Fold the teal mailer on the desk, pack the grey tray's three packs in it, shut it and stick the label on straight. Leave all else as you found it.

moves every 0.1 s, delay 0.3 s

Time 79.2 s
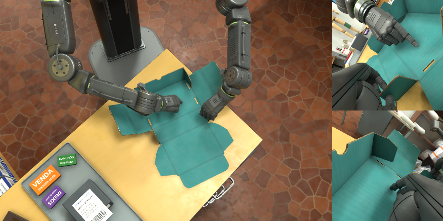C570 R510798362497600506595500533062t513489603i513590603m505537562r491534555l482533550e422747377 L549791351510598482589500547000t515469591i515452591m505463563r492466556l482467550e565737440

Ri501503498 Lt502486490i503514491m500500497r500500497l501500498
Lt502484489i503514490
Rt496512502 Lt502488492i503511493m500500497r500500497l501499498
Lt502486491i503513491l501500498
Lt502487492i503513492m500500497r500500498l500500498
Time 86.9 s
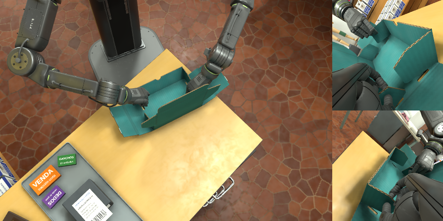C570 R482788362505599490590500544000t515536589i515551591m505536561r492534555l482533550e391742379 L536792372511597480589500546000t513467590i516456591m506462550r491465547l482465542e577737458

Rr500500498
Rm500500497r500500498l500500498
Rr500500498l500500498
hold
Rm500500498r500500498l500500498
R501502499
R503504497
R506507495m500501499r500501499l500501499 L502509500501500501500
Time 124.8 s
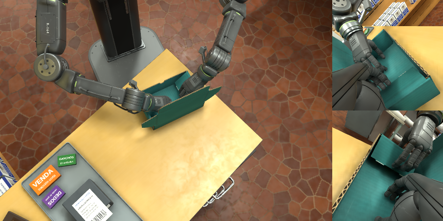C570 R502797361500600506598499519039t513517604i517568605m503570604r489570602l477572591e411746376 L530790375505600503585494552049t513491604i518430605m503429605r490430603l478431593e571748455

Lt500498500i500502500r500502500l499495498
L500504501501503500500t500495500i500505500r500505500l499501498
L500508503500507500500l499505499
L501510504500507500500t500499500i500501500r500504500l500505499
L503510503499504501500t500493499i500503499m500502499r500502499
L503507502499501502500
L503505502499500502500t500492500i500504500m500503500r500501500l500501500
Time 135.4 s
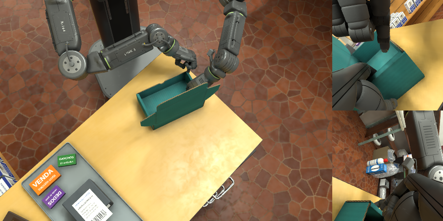C570 R528778390515586452598495520000t518537568i514540605m505537563r491534555l481532550e430744377 L534797378494600497588506547006t513470604i518453604m504451604r490449602l477450591e571752460

hold
R499504499
R498507498
R498509498
R499510499
R499511499
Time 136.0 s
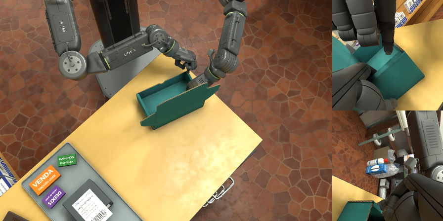C570 R528779391515586452598495520000t518537568i514540605m505537563r491534555l481532550e430745377 L534797378494600497588506547006t513470604i518453604m504451604r490449602l477450591e571752460

R498513499i500501500
R497516498
R497518498
R497518498i500499500
R498518498i500500501
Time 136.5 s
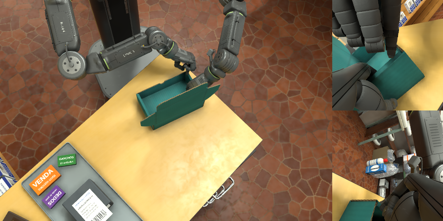C570 R528781390516586451598494520000t518537568i515539604m505537563r491534555l481532550e429746378 L534797378495600497588506547006t513470604i518453604m504451604r490449602l477450591e571752460

hold
Ri500501500
Ri500501500
hold
R499518498i500503501
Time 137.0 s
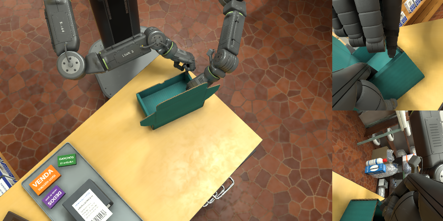C570 R527781390517585451598493521000t518537568i515538604m505537563r491534555l481532550e429747378 L534797378495600496588506547006t513470604i518453604m504451604r490449602l477450591e571752460

R498519498
Ri499504502
hold
Ri500503501
R499520498i500504501
Ri500502501
hold
R501502498500500500500 L501502498500500500500
Ri500504501
hold
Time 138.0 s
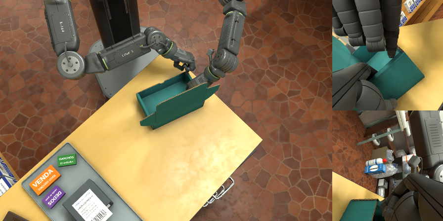C570 R527781390517585451598493521000t518537568i515540604m505537563r491534555l481532550e429747378 L534797378495600496588506547006t513470604i518453604m504451604r490449602l477450591e571752460

R500502499
Ri499503501
Ri499504502
R500503500
R500504501
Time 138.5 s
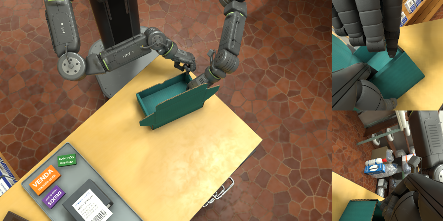C570 R528781390517585451598492521000t518537568i515539604m505537563r491534555l481532550e429747378 L535797377494600496588507547006t513469603i518452604m504450604r490449602l477449592e571752460

R500507500i500503501
R499511500
R498515499
R497518499
R497519499
Lt501490497r500501500l501502500
Ri499504501
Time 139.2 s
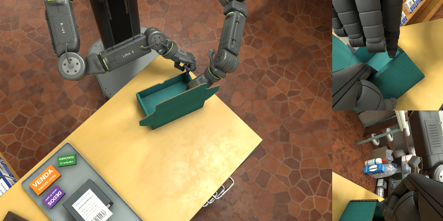C570 R528781390518585450597492521000t518537568i515538604m505537563r491534555l481532550e428747378 L535797377495600496588507547006t513469603i518452604m504450604r490449602l476449592e571752460

hold
Ri499505502 Lt501488496i499506498m500502499r500502500
Ri499505502
hold
Ri500503501
Ri500504501
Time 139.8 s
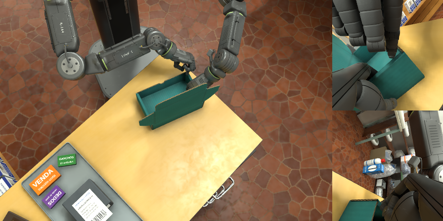C570 R528781390519584450597491521000t518537568i515539604m505537563r491534555l481532550e428748378 L534797377495600496588507547006t513470604i518452604m504450604r490450602l477450592e571752460

hold
R499519499
hold
Ri499505501
Ri499506501
hold
hold
Ri499507502
hold
hold
Ri499507502
hold
hold
Ri499508502
Lt502488496i500506498m500501501r500502499l500502500
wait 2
R500509500503500504500
R501499501504501505500
